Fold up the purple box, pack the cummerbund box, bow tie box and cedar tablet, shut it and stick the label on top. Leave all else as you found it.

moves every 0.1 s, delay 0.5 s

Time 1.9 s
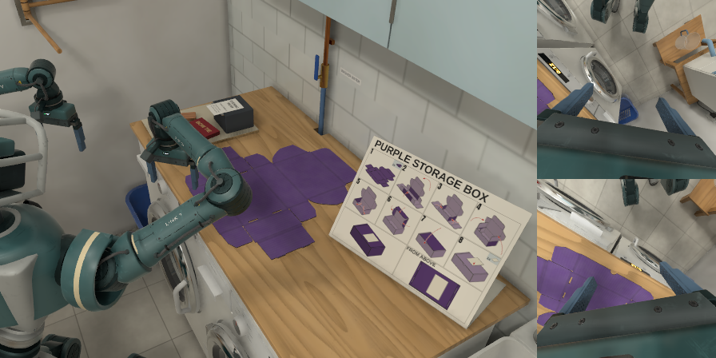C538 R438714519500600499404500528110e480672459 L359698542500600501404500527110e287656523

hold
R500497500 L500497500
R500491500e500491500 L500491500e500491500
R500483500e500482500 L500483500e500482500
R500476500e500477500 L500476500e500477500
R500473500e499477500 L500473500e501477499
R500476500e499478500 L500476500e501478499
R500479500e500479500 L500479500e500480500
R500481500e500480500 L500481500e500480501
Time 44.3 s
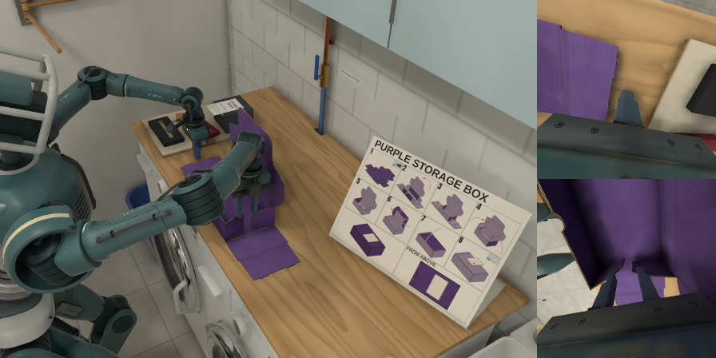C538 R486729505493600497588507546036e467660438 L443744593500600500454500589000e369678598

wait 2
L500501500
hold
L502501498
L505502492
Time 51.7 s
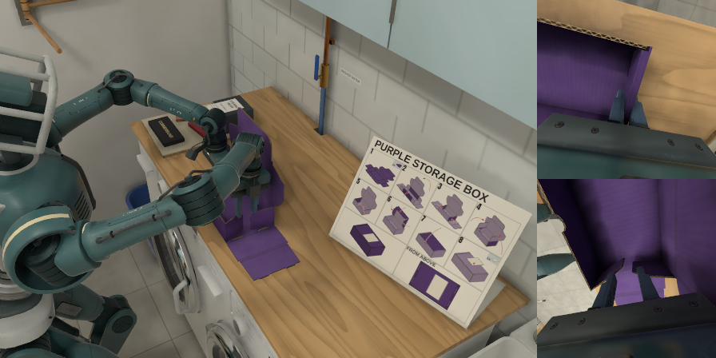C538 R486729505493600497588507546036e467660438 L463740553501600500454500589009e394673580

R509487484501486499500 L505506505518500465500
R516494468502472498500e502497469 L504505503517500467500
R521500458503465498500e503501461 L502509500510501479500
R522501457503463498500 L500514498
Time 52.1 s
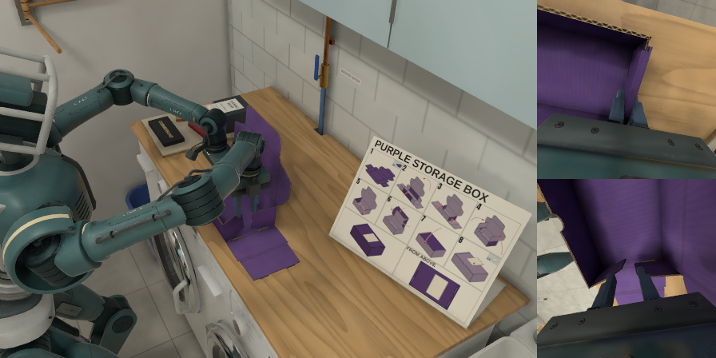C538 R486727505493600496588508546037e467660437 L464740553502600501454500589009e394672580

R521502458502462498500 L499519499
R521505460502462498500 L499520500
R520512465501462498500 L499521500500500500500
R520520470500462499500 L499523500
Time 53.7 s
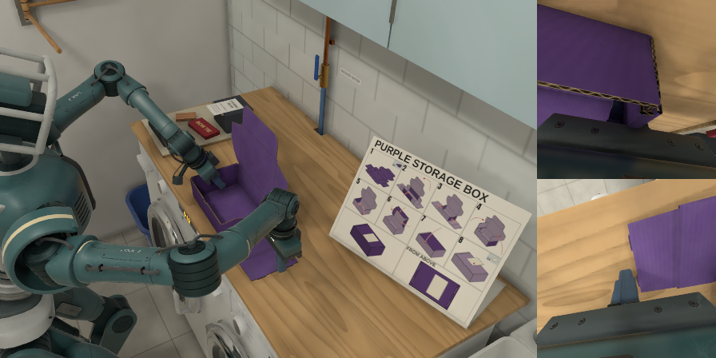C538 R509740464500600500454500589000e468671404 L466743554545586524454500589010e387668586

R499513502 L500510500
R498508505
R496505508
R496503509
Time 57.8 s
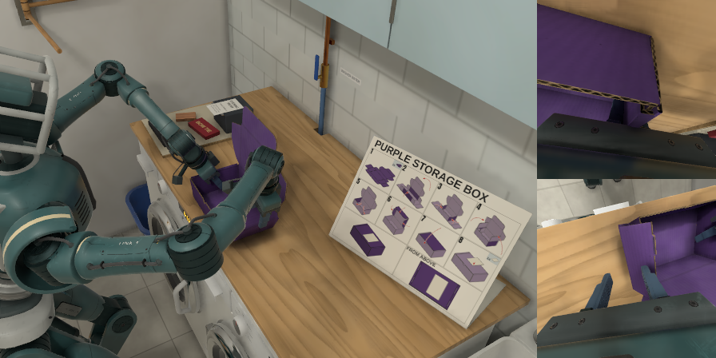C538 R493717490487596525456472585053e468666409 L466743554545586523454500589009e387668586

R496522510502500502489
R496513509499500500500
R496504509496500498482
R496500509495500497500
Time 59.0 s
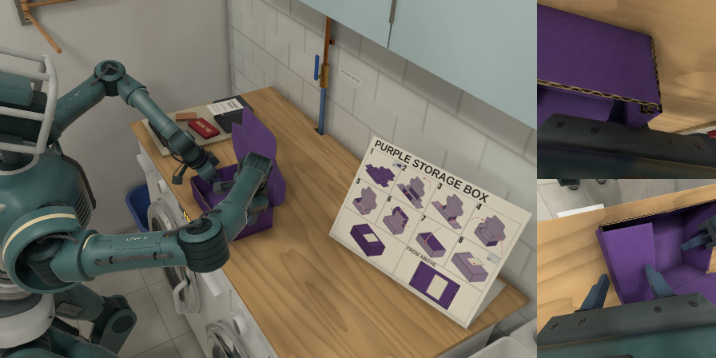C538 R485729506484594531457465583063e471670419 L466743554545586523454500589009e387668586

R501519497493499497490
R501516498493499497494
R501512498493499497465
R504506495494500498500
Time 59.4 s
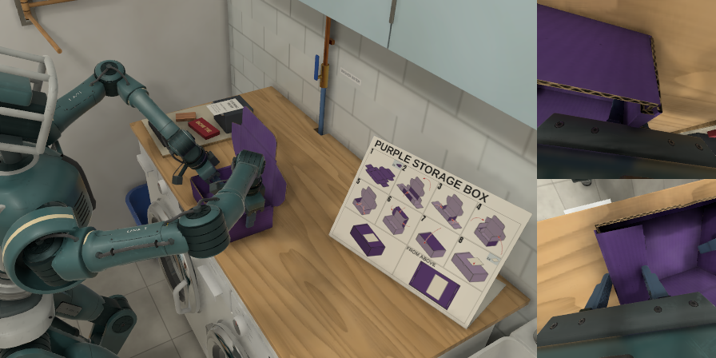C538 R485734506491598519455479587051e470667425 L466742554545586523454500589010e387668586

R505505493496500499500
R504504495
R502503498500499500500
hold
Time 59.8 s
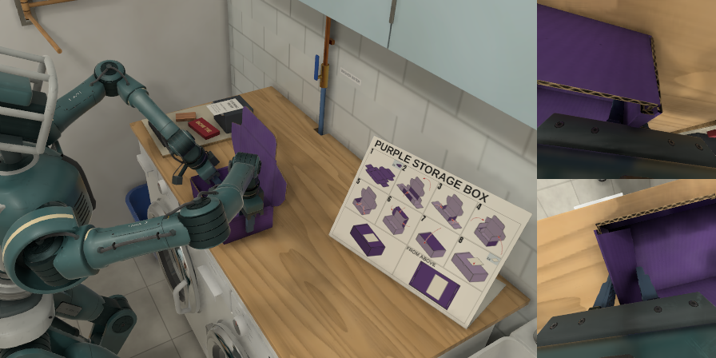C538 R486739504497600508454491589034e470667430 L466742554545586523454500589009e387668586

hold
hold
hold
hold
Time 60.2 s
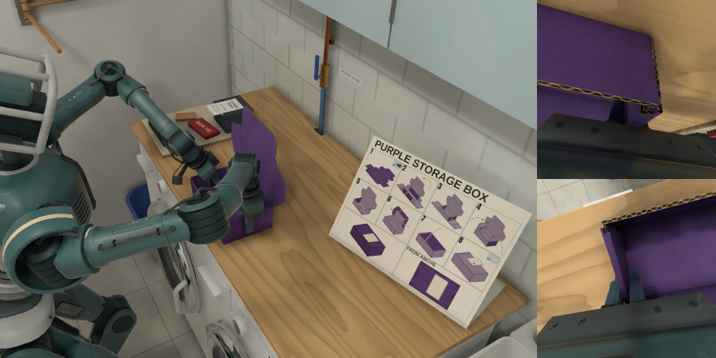C538 R487741501500600500455500589009e470667432 L466742554545586523454500589009e387668586

hold
hold
R501503500501500501509
R502504500502500498500
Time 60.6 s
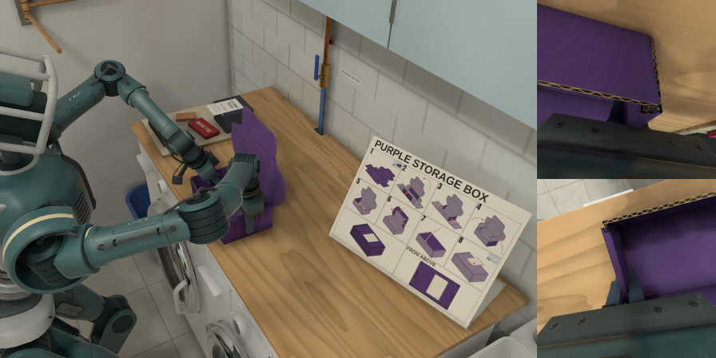C538 R487741501501600500454501589008e470667432 L466742554545586523454500589009e387668586

R504504501507500486500
R507502502513500474500
R507501502516499468500
R507501502516500469500
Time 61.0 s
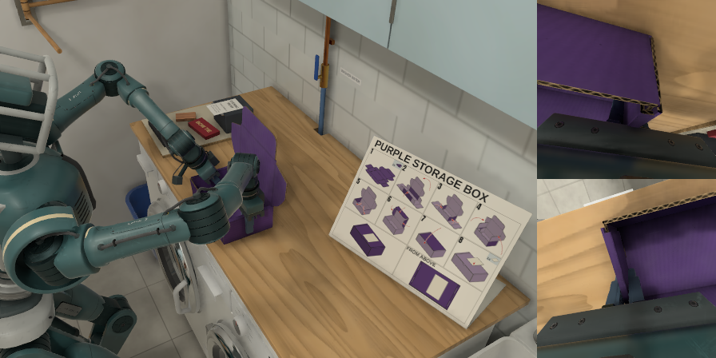C538 R487741501501600499454501589008e470667432 L466742554545586523454500589009e387668586

R505505502512500479500
R503511502
R502516501
R502521501
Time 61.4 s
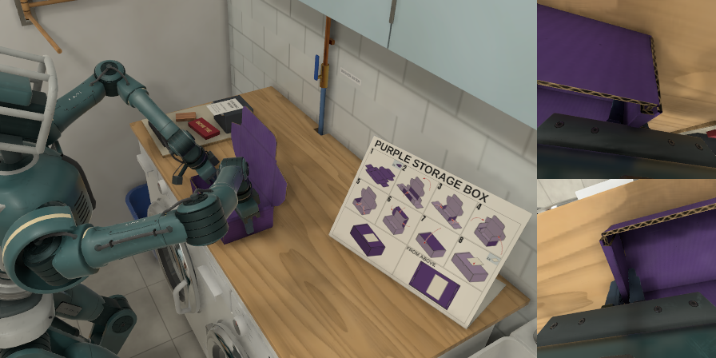C538 R488741502519598509454501589009e469663427 L466742554545586523454500589009e387668586

R502523501 L501510500
R502523501
R503523501
R503522501
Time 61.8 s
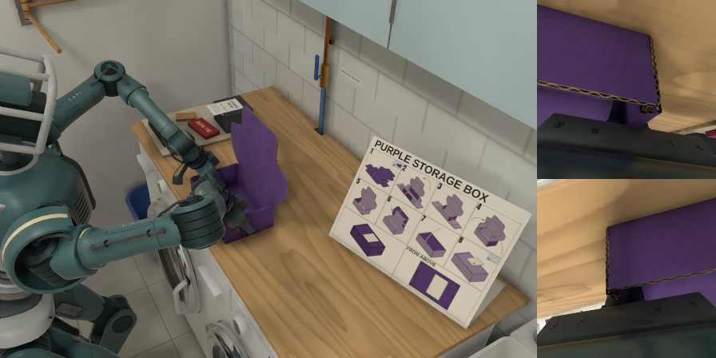C538 R489741502547585524454500589009e469661423 L466742554545586524453500588009e387668586

hold
hold
R502512501501500499490 L501506500501500499490
R501503500500500500500 L501502500500500500510
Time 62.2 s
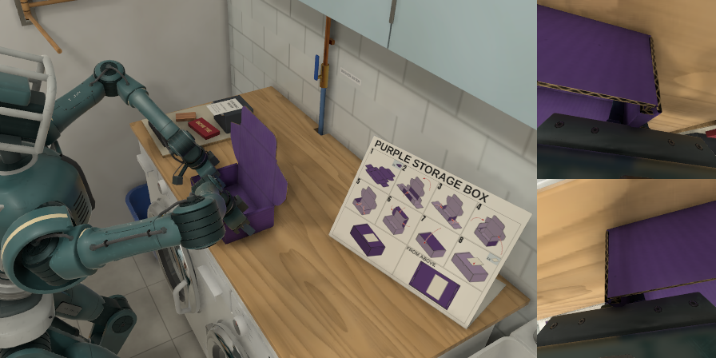C538 R489742502546585523454500589010e469662424 L466742554545586524453500588009e387668585

R501501501 L501501500500500500506
hold
hold
L501498501500500499510
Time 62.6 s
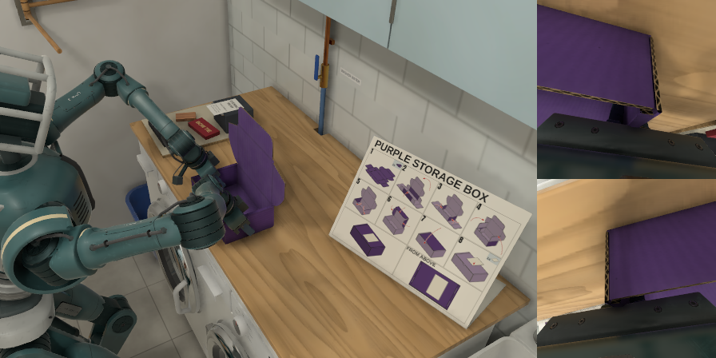C538 R489743502546586523454500589010e469662424 L466742554545586524453500588009e387668585

L501480501
R500501502 L501458501
R495501507501502499500 L498444502500499500500
R490501514500504499500 L492445505499497501530
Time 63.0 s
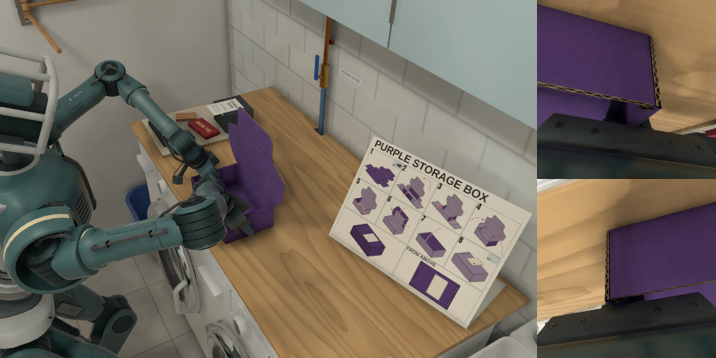C538 R489743502545586523454501589009e469662423 L466742554544587524453500588016e387668585

R485501522500505499500 L478459514496493502500
R483501527500505500500 L463474523494489504500
R482501530501506500500 L453488530493486506500e458495520
R483501531501506499500 L449497531492485506500e455500519
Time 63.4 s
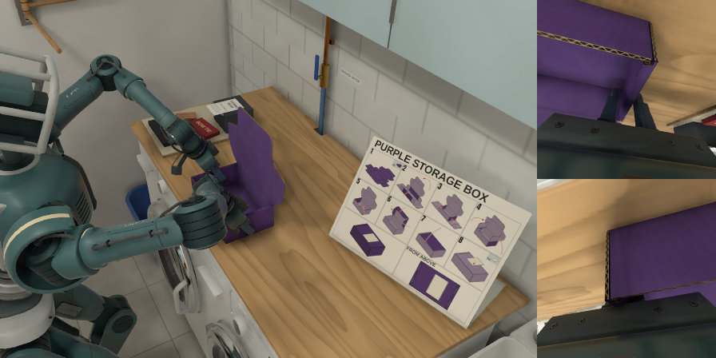C538 R489743503545586523454500589009e469662423 L466731554544586524453500588026e385664586

R484501531500506499500 L448502531492484507500
R486501530500506500500 L448502532492484507500
R488501527500505500500 L448501532492484507500
R491501521500504499500 L448501531492484507500
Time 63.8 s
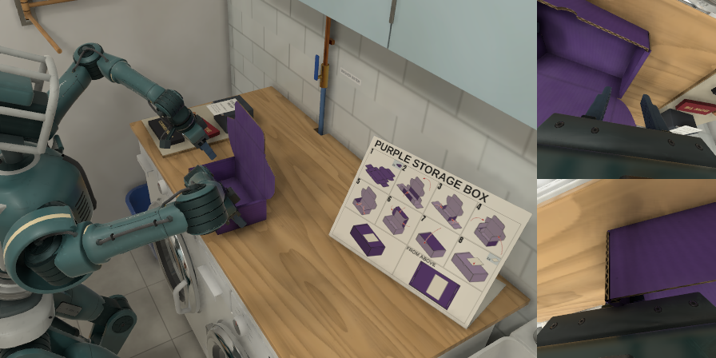C538 R482743512547586519461501592009e468662434 L455715561538589523443503582056e374656590

R495501513 L448502531493484507500
R499501505501501499510 L448501531493484507500e452519505
R501501500501500500507 L448501531492485507500e453520501
R500498499500500500515 L449501531492485506500e455522498
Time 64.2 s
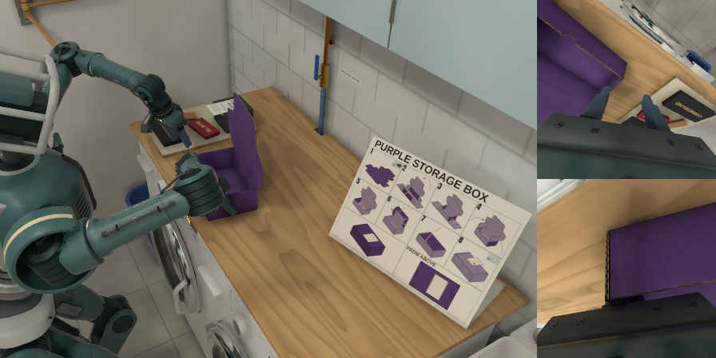C538 R476743524548586515469501595009e465664449 L433715574525595520426506567056e355658597

R501480499 L449501531492484507500
R501457499500500499539 L451501530493484507500
R501442496500500500500 L458500526494487506500
R500444489499500503500 L467500520496490504500
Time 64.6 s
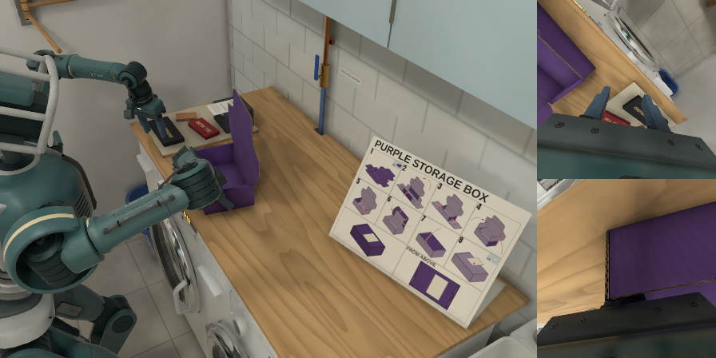C538 R474742529549586514472500596016e463665455 L411714587513598513412505548056e334666601

R498459471497499509500 L482500512498494503500
R495476453496499514500
R494490441495499518500 L500500500
R494497438494499519500
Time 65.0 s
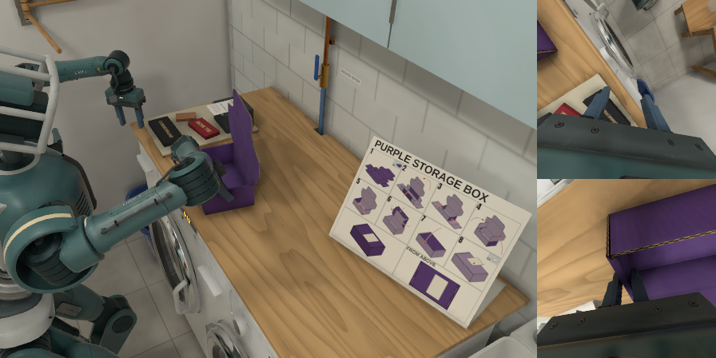C538 R474731528549586514472500596021e463660453 L390715599503600503404502527056e317676599

R493500438493499520500e504509445
R493501439494500519500e500510448
R494501447495500517500e498510456
R495501459496500513500e497509468
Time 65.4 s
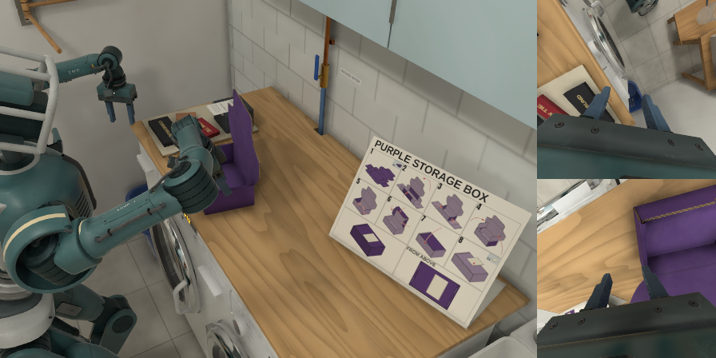C538 R472715514536593511470500596055e464652439 L384715603500600500402500520056e311681597

R497501477497500508500
R499501492498500503500
hold
hold
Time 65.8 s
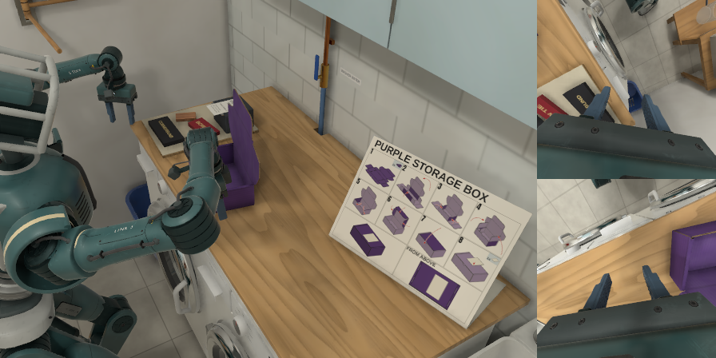C538 R470715489509599503469500595055e466655415 L383715603500600500402500520056e311681597

hold
hold
R500500499 L499500500
hold
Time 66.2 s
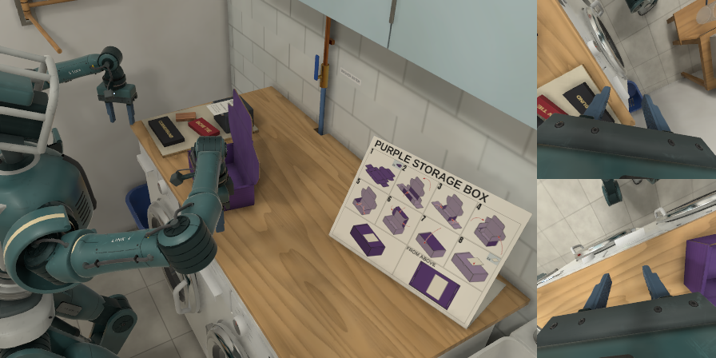C538 R469715481500600500469500595055e465658406 L383715603500600500402500520056e311681597

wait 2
B500498496
B502491484
B504482468
B506475454
B506472448
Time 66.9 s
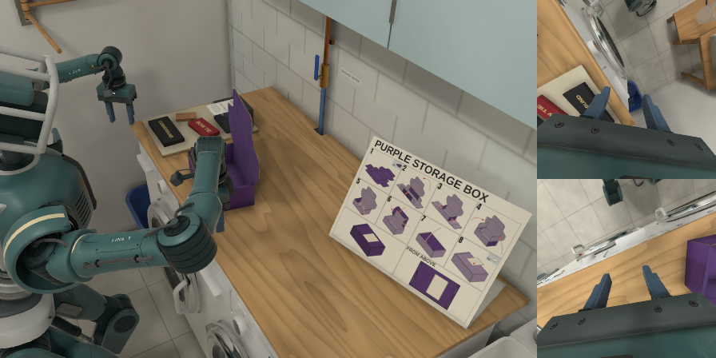C538 R469715481500600500469500595055e465658406 L383715603500600500402500520056e311681597

B506473450
B505478460
B503487476
hold
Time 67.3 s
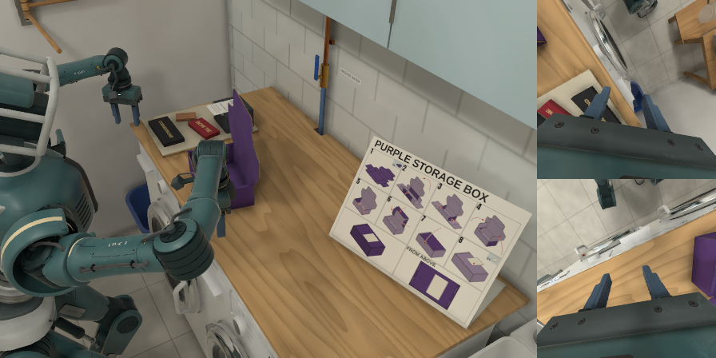C538 R471715474500600500473500596055e465658399 L391715599500600500403500525056e319681596

hold
hold
hold
hold
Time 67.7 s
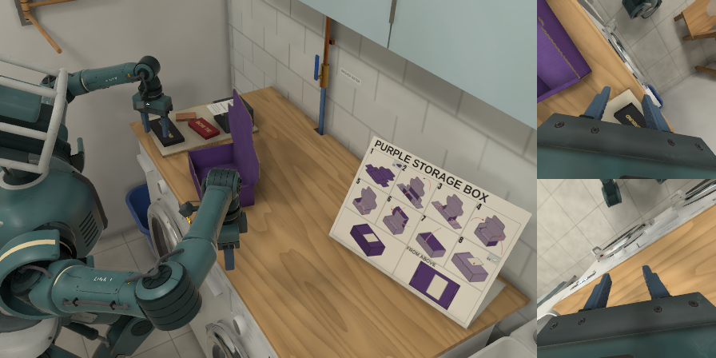C538 R478715448500600500487500599055e461658376 L416715583500600500407499538056e344681592

hold
hold
L498501519500490500536
L495502538500479500500
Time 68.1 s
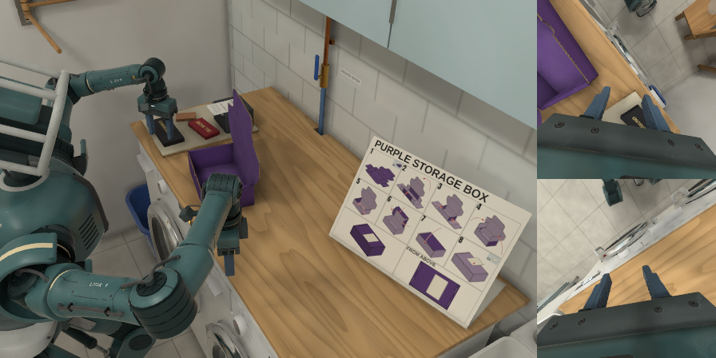C538 R478715446500600500488500599055e460658374 L418715582500600500408500539056e347681591

L493503553500471500500
L492503558500468500500
L492503560500467500500
L492505561501467500500
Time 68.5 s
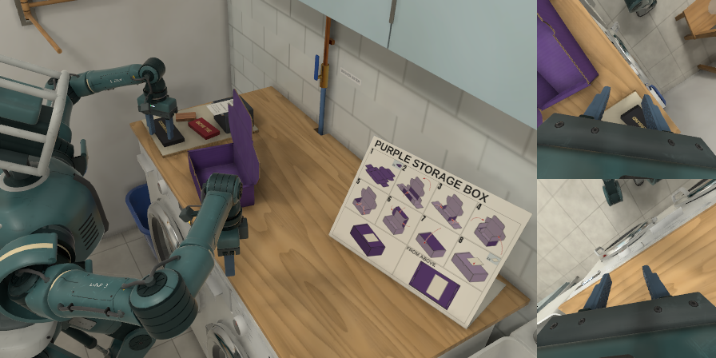C538 R478715446500600500488500599055e460658374 L418715583500600500408500538056e347681591

L493510560501467500500
L493517554501470500500
L496527535501481500500
L498534515501492500500
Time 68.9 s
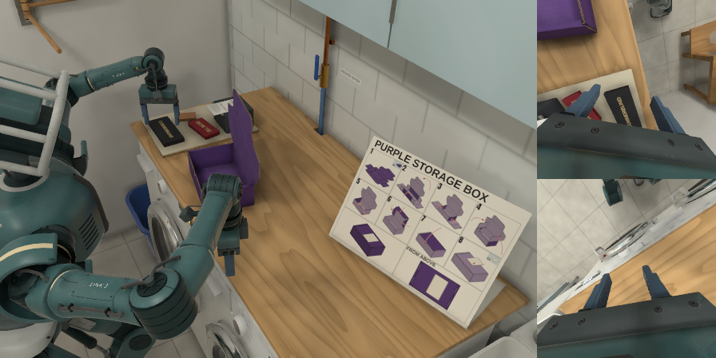C538 R478715446500600500488500599055e460658374 L415716605500600499400500497091e344683591

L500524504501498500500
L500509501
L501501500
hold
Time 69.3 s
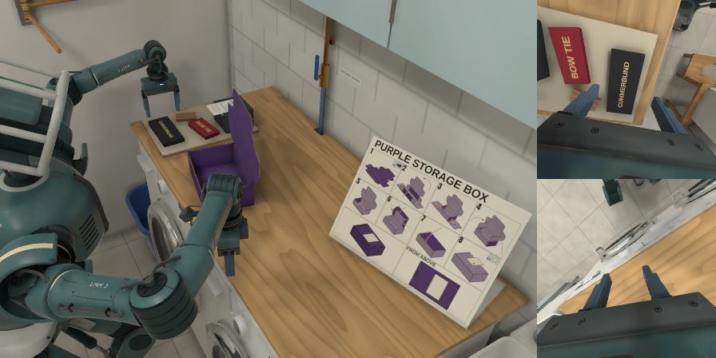C538 R478715446500600500488500599055e460658374 L412721628500600499411500455092e347682591

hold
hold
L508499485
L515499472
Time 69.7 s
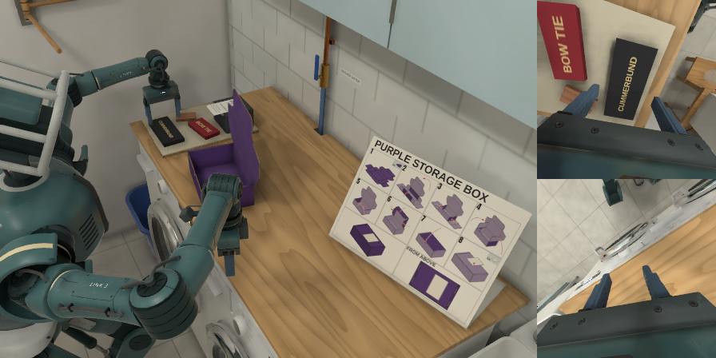C538 R478715446500600500488500599055e460658374 L411729630500600500413500452092e347683591

L512499477
L504500491
hold
hold
